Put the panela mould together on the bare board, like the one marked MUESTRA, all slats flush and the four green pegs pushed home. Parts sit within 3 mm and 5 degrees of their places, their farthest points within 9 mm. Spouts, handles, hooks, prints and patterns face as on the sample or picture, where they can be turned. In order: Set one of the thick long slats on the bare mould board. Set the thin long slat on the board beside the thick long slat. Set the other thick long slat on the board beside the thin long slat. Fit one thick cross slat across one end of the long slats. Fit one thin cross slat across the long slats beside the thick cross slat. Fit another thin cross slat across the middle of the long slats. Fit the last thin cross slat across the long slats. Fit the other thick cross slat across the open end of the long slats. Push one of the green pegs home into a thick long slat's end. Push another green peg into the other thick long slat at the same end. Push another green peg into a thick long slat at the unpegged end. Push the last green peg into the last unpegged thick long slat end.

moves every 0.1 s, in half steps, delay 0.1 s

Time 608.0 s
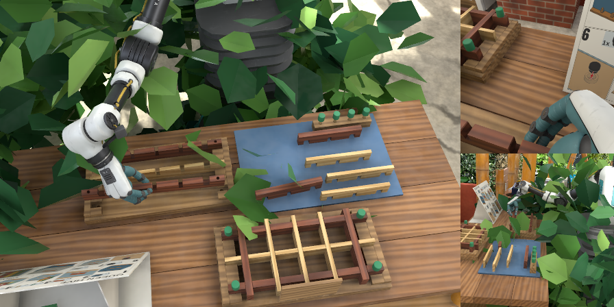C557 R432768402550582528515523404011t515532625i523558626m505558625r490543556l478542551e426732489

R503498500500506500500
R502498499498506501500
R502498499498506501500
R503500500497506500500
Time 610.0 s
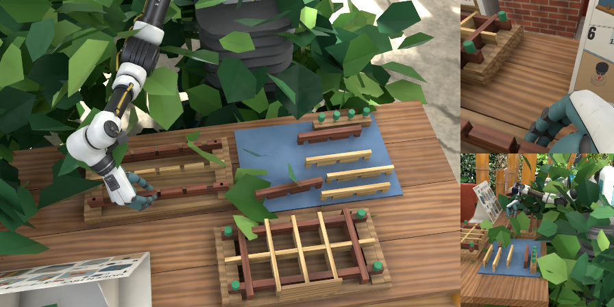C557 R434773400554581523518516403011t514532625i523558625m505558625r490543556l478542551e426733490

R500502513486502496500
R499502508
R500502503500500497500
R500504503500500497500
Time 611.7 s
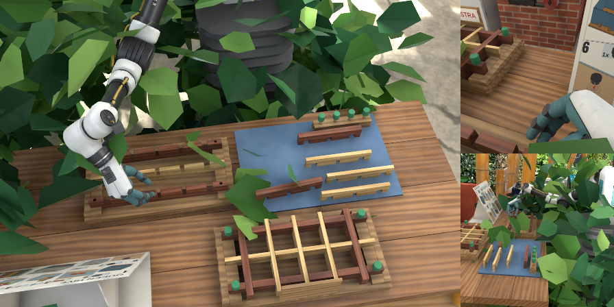C557 R434765401558580517516509402026t515525625i523566626m505566625r490542559l478540553e421735494

R487480488495512473500r500499505l501499504
R486490486495514470500l501499504
R486496486495514470500r500500502
R487496485495514473500r500500502
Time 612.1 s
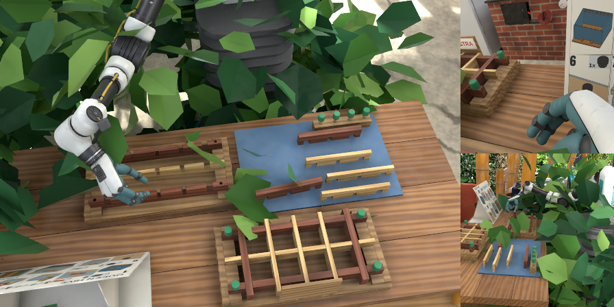C557 R431762398573568509509503400026t515526625i523567626m506567625r490541564l479539558e417732495

R491496489496512477500l500500501
R495496494497508481500
R499496498
R500496500
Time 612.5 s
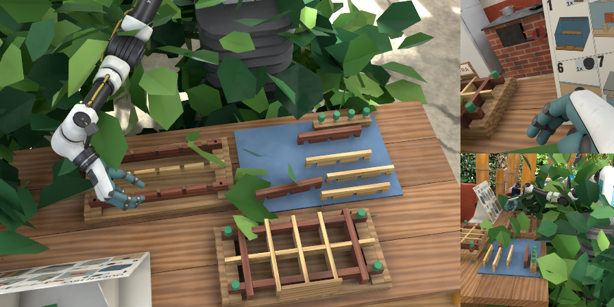C557 R430761395583556502503500400025t515526625i523567626m506567625r490541566l478539559e416731494

hold
hold
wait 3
R502496506
hold
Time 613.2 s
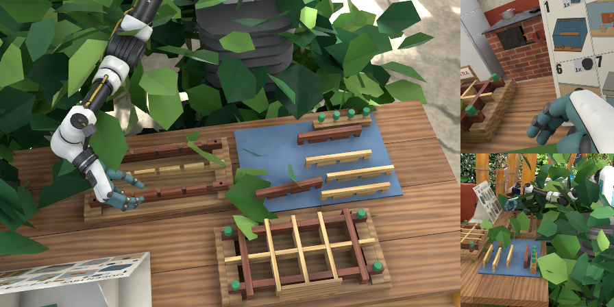C557 R430761395583556502503500400025t515526625i523567626m506567625r490541566l478539559e416731494

hold
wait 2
B498506504
B494517510
B489529518
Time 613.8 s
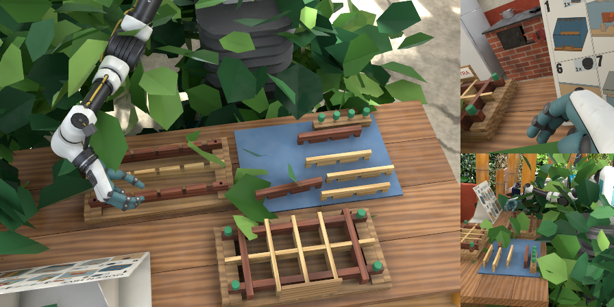C557 R431762395583556503503500400025t515526625i523567626m506567625r490541566l478539559e420731495

R515490508 B485539524
B482548529
B480554532
B480556533
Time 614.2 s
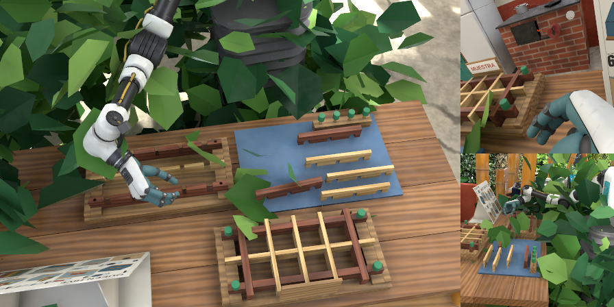C557 R461761400582556509511500401025t515526625i523567626m506567625r490541566l478539559e443732499

B480555533
B481550531
B483544528
B486536522
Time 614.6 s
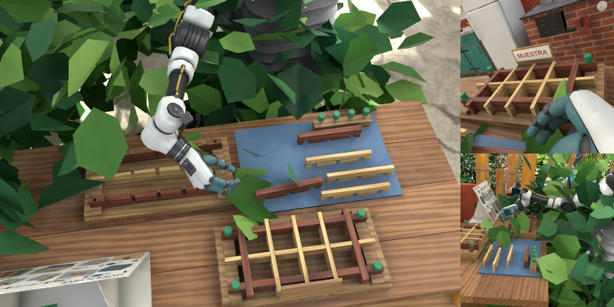C557 R498761408581556517520500402025t515526625i523567626m506567625r490541566l478539559e470731504

B490526515
B495514508
hold
hold
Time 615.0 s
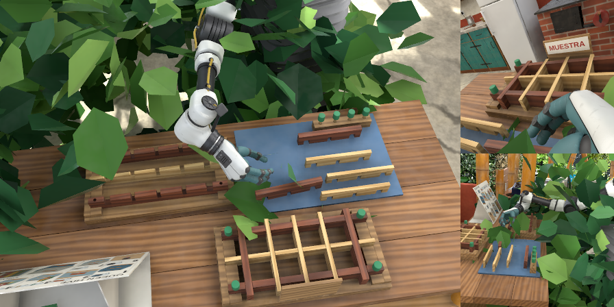C557 R513761414580556519524500403025t515526625i523567626m506567625r490541566l478539559e478731506

hold
hold
hold
hold
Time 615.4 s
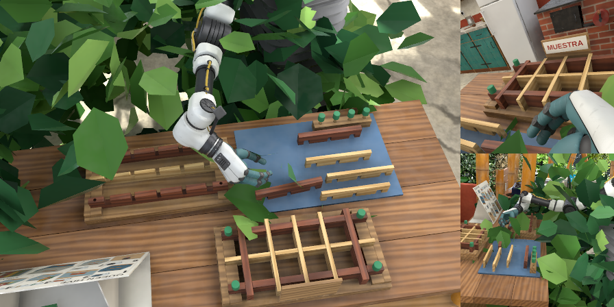C557 R512761412580556520524500403025t515526625i523567626m506567625r490541566l478539559e478731507

hold
hold
R501498502498500501500
R510502499498500510500
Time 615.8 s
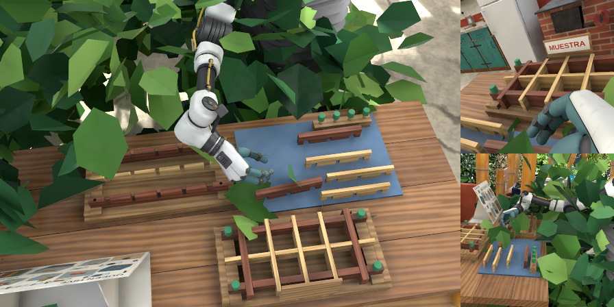C557 R512761413580556520524500403025t515526625i523567626m506567625r490541566l478539559e478731507

R520510493495500519500
R529516488493500526500
R534520484491502533500
R536522483491502536500
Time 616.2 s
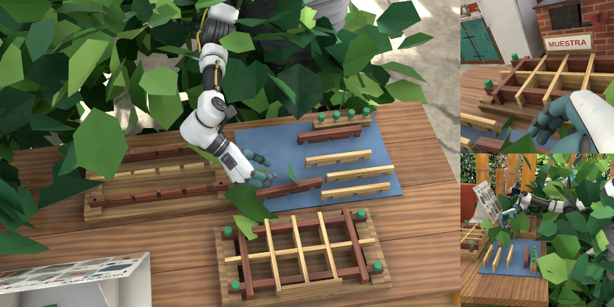C557 R515765410572567518524500403025t515526625i523567626m506567625r490541566l478539559e484733506

R534522484491502533500
R529530488492500528500
R522538492494500521500
R512538495498500513500
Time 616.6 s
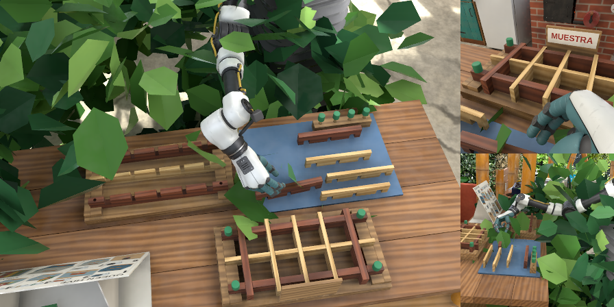C557 R521772407556582513523500403025t515526625i523567626m506567625r490541566l478539559e493734504

R504534499
R500528503
R501524504
R501512504
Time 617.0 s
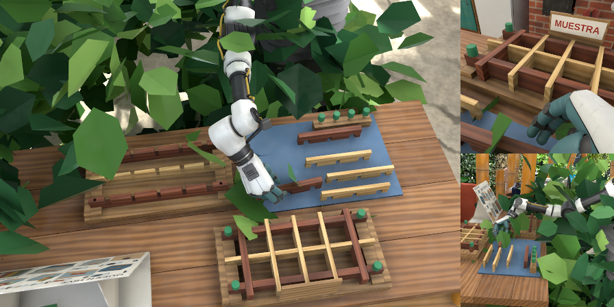C557 R522779406553584513523500403025t515526625i523567626m506567625r490541566l478539559e495733503

hold
hold
R501496504
hold
Rt500507500i500495500m500495500
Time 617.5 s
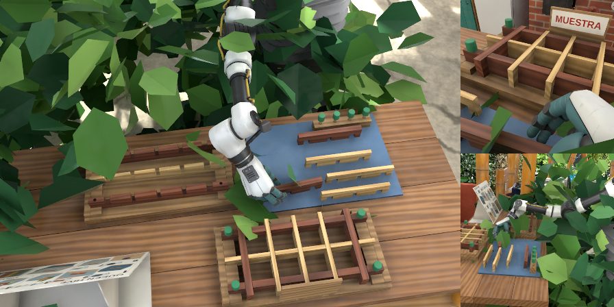C557 R522780406553584513523500403025t515526625i523567626m506567625r490541566l478539559e496734504

hold
Ri500494500m500495500
Rt500506500i500494500m500495500
Rt500501500i500494500m500495500
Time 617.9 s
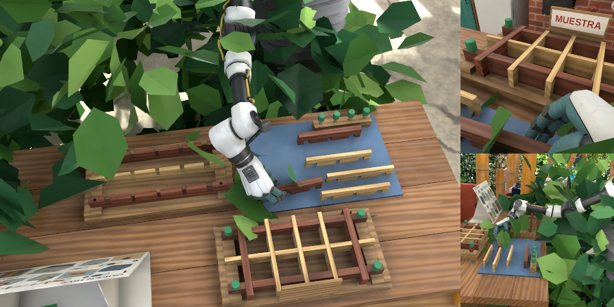C557 R522780406553584513523500403014t515532625i523561626m507561626r490541566l478539559e496734504

Rt500505498i500498499m500498499
Rt501512496i499496498m499496498r500500498l500501499
Rt502520493i499494497m499494497r500500497l501500497
R501484504t502521493i499491497m499492496l501501497
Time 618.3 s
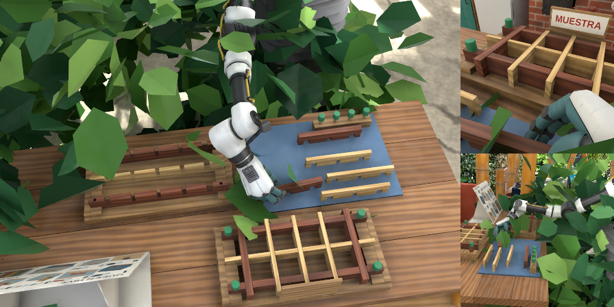C557 R522780406553584513523500403012t515534624i523560626m506560625r490541564l478539558e496734504

R501466504i499490497m500491496r500500497
R500444503498500501500r500500497l501501497
R503428503t502519493
R500420506500502500500r500500497
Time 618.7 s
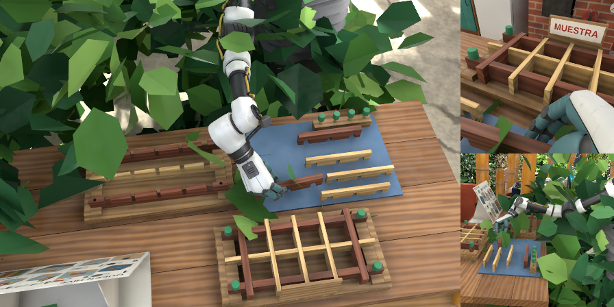C557 R522772406553584512523500403011t515534624i524560626m507560625r490541561l479540555e494734504

R494424508502508499500l500500498
R482442513502518499500r500501497l500500498
R470466520503528497500
R461484528503536497500i498490496r500501498l500501498
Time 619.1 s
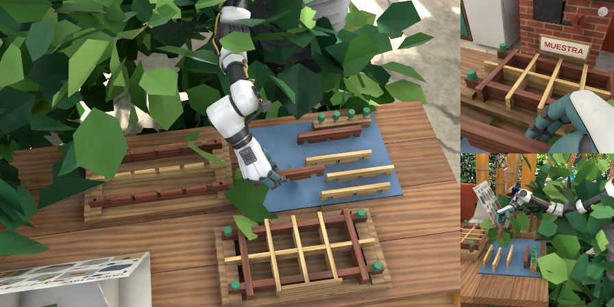C557 R518761408554584507512501401011t515534624i524560626m507560625r490541558l479540553e489738508

R458492530503540497500
R459494529503540497500r500501498
R459494526503540497500
R459496526505540496500
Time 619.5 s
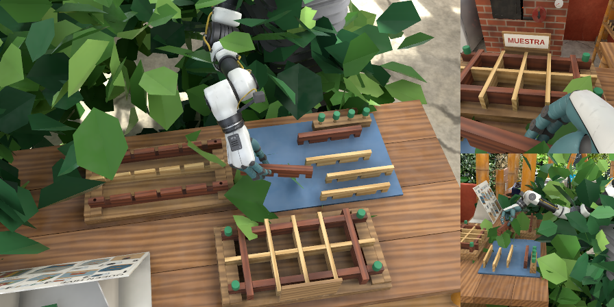C557 R510760413556583493484503401011t515534624i524560625m507560625r490542556l479541551e481745517

R459496526503540495500
R458496528503542497500
R458496528503542497500
R461496528503540497500
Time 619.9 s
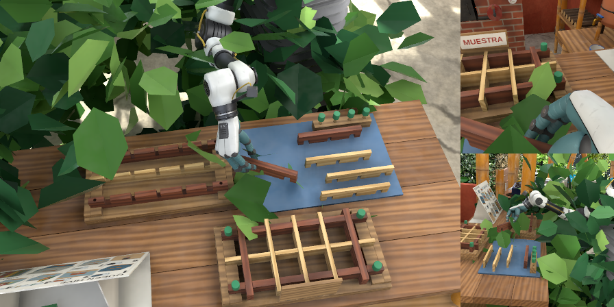C557 R501760417554582479457506410011t515534624i524560625m507560625r490542556l479541551e476749525

R459496526503540497500
R459494526503540497500
R459494526505540496500
R461496528505542496500
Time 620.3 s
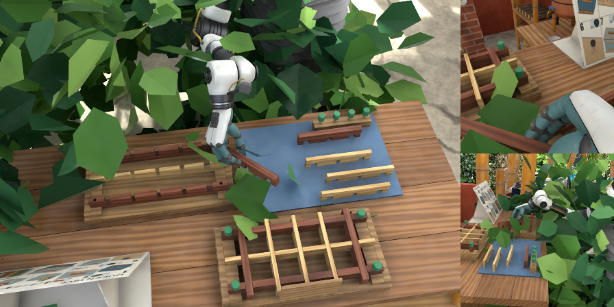C557 R492760422548581467434509425011t515534624i524560625m507560625r490542556l479541551e472750530

R461496528503542497500
R461496528504542499500
R461494525504540499500
R461494525503540497500
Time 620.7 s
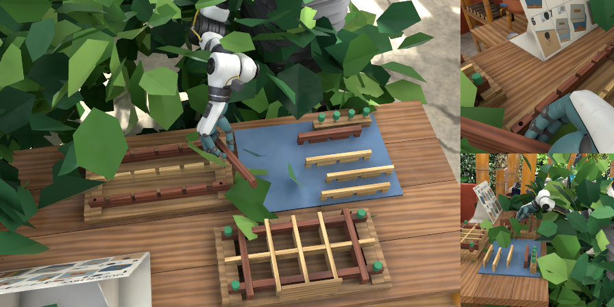C557 R484759426538581457416512448011t515534624i524560625m507560625r490542556l479541551e471752533

R462496527503540497500
R461496528503540497500
R461496525503540497500
R466494521503536497500
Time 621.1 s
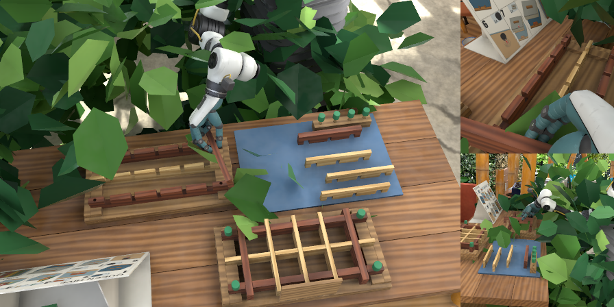C557 R475759431527582449405515473011t515534624i524560625m507560625r490542556l479541551e471752534

R474494516504528499500
R485496513503518500500
hold
R500496503
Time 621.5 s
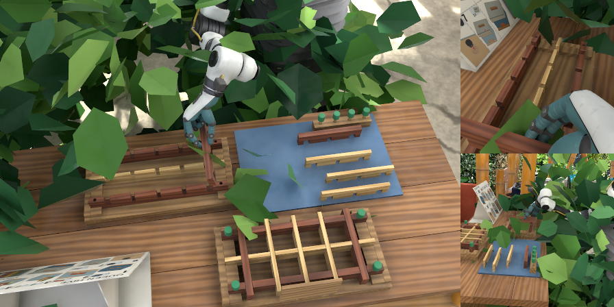C557 R471759433520582447402516487011t515534624i524560625m507560625r490542556l479541551e471752533

hold
hold
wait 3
R503496500
hold
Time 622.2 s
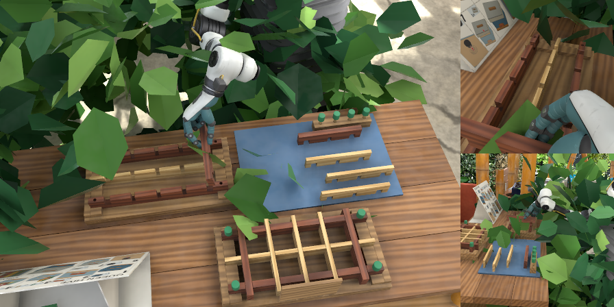C557 R471759433520582447402515487011t515534624i524560625m507560625r490542556l479541551e472752533

hold
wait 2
R501500502
R501506502500502500500
R503510503501502502500
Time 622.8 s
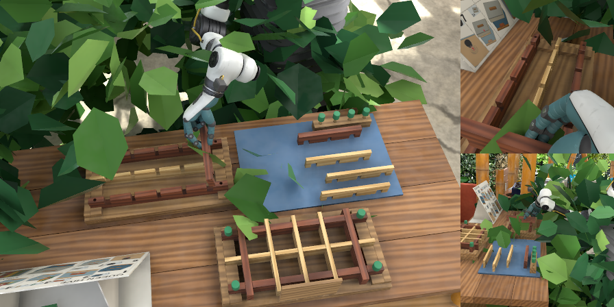C557 R471760432520583447402515487011t515534624i524560625m507560625r490542556l479541551e472752533

R504508502
R504508502500500503500
R501508502
R501508502
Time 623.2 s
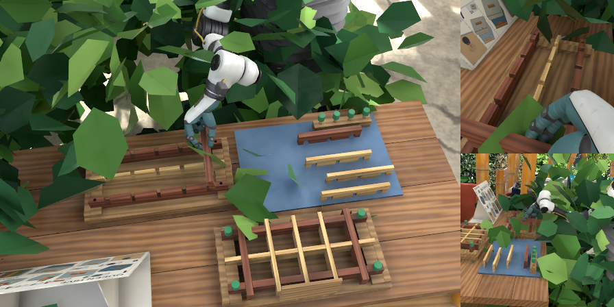C557 R471762432519583447402514488011t515534624i524560625m507560625r490542556l479541551e474753533

R498508501
R498508501500502500500
R497508503
R497506503
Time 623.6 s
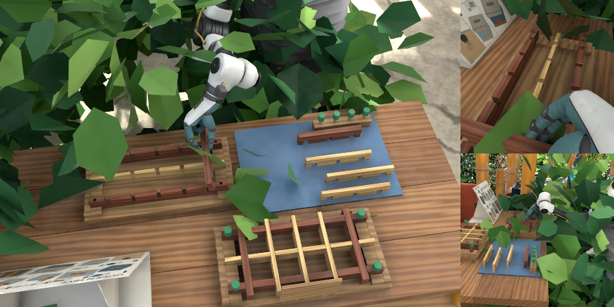C557 R471765432518583447402514488011t515534624i524560625m507560625r490542556l479541551e474754534

R494504502
R493500501
R492500499
R496500501500500506500
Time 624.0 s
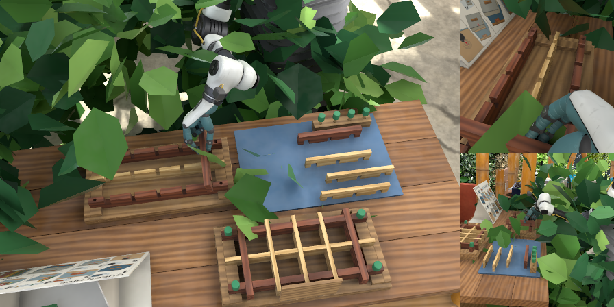C557 R469766432518583447402514488011t515534624i524560625m507560625r490542556l479541551e473753534

R503500503499500514500
R508502504497500518500
R510506502497500515500
R508508504496500511500
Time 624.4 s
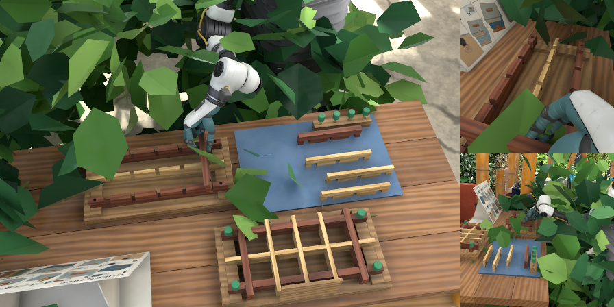C557 R470767432510584446401505488011t515534624i524560625m507560625r490542556l479541551e477756535

R507508505496500511500
R507510505495500510500
R505508503
R504508502
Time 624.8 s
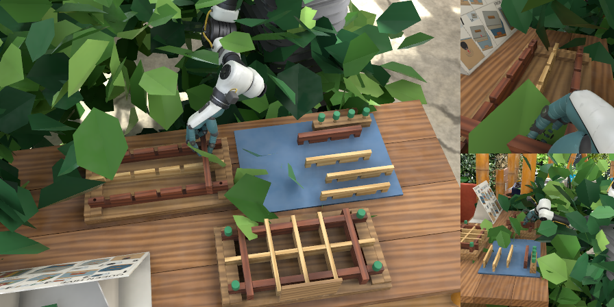C557 R471770432506583444401499488011t515534624i524560625m507560625r490542556l479541551e481758537

R503506500
R502504499498500501500
R502502499
R502498499
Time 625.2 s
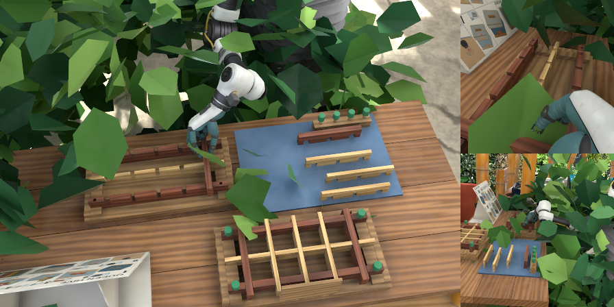C557 R471771432505583444401498488011t515534624i524560625m507560625r490542556l479541551e481758537

R503498497
hold
R503500497502500499500
R502502499
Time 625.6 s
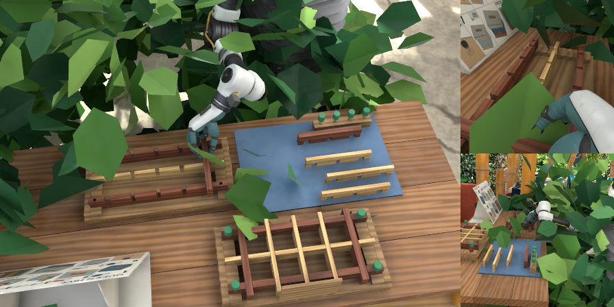C557 R471772432505583444401498488011t515534624i524560625m507560625r490542556l479541551e482758537

R502506499503500500500
R503510500
R503512500
R501512502
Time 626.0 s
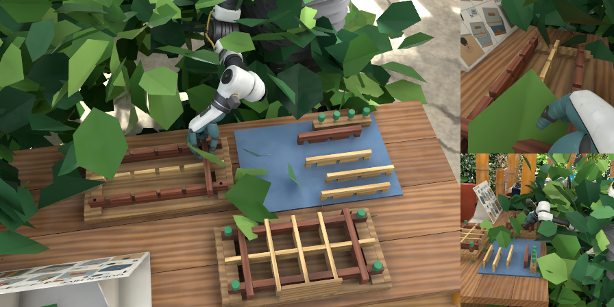C557 R471774431505584445401498488011t515534624i524560625m507560625r490542556l479541551e482759537

R503508503t503518494m499491495r499501500l500501500
R503508503
R503508503502500499500
hold
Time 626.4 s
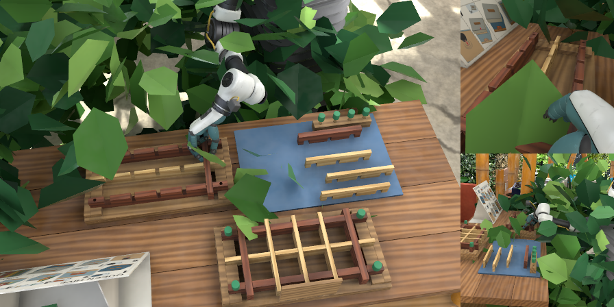C557 R471776432505584445401498488011t515534624i524560625m506560625r490543556l478542551e483759538

hold
R501498502t502515495i498492497m500492496
R501494502t501506499i499497499m500497499
R501476502t500499500i500501500m500501500
R501456502t500497500i501503500m500503500
